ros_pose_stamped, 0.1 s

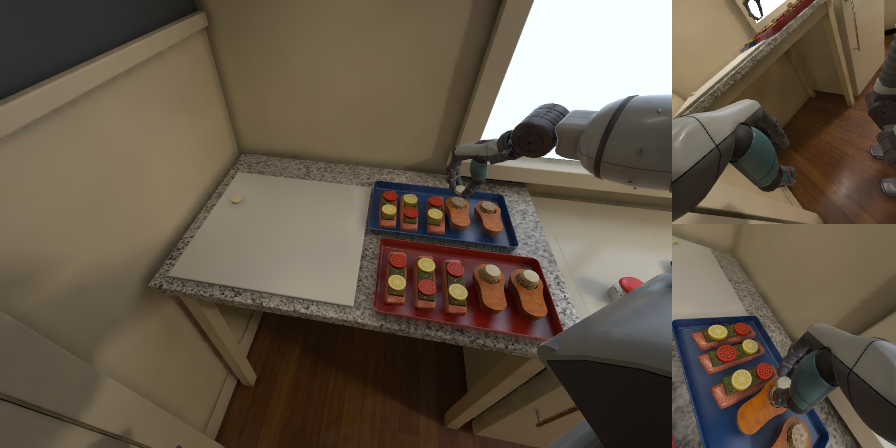R 559 -617 1016, 1 -1 -100, 100 0 1, 23, tips 22 34 153, 30 75 155, 5 80 155. L 271 244 787, 5 -7 -100, -49 87 -8, 35, tips 22 -30 153, 30 -85 155, 6 -86 154. Base. Head -25 46. Camera 113 -34 1541, 63 -29 -72, -42 -91 0
right_pose: {position: {x: 0.5587, y: -0.6174, z: 1.0164}, orientation: {x: 0.707, y: 0.707, z: 0.001, w: 0.005}}
right_gripper: {position: 0.0234}
right_thumb: {thumb_x: 0.0215, thumb_y: 0.0337, thumb_z: 0.1530}
right_index: {index_x: 0.0300, index_y: 0.0751, index_z: 0.1546}
right_middle: {middle_x: 0.0055, middle_y: 0.0800, middle_z: 0.1549}
left_pose: {position: {x: 0.2707, y: 0.2442, z: 0.7867}, orientation: {x: -0.256, y: 0.966, z: -0.038, w: 0.014}}
left_gripper: {position: 0.0349}
left_thumb: {thumb_x: 0.0218, thumb_y: -0.0302, thumb_z: 0.1531}
left_index: {index_x: 0.0298, index_y: -0.0853, index_z: 0.1550}
left_middle: {middle_x: 0.0060, middle_y: -0.0857, middle_z: 0.1544}
base: {forward: 0.0000, left: 0.0000, turn_left: 0.000}
head: {pan: -0.434, tilt: 0.804}

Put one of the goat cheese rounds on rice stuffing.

right_pose: {position: {x: 0.5297, y: -0.6698, z: 1.0168}, orientation: {x: 0.707, y: 0.707, z: -0.004, w: 0.003}}
right_gripper: {position: 0.0086}
right_thumb: {thumb_x: 0.0214, thumb_y: 0.0377, thumb_z: 0.1522}
right_index: {index_x: 0.0299, index_y: 0.0731, index_z: 0.1541}
right_middle: {middle_x: 0.0058, middle_y: 0.0780, middle_z: 0.1536}
left_pose: {position: {x: 0.2709, y: 0.2440, z: 0.7865}, orientation: {x: -0.256, y: 0.966, z: -0.037, w: 0.014}}
left_gripper: {position: 0.0347}
left_thumb: {thumb_x: 0.0217, thumb_y: -0.0304, thumb_z: 0.1531}
left_index: {index_x: 0.0306, index_y: -0.0860, index_z: 0.1542}
left_middle: {middle_x: 0.0060, middle_y: -0.0855, middle_z: 0.1543}
head: {pan: -0.433, tilt: 0.803}
